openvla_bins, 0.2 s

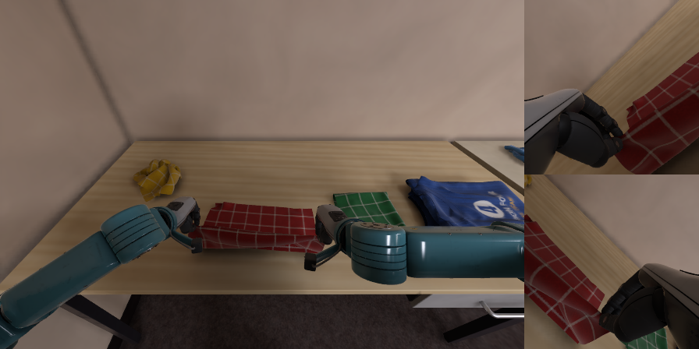R 145 151 493, 0 64 76, 0 -76 64, 0, tips 15 43 122, 18 56 125, 4 56 124. L -181 136 523, 0 65 76, 0 76 -65, 0, tips 15 -45 121, 22 -57 125, 4 -55 123. Base. Head 0 40. Camera 1342, 0 -77 -64

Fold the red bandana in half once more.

127 121 125 128 132 131 0 128 128 128 128 128 128 128 128 128 128 119 125 130 132 131 0 128 128 128 128 128 128 128 128 128 128 128 128 128 128
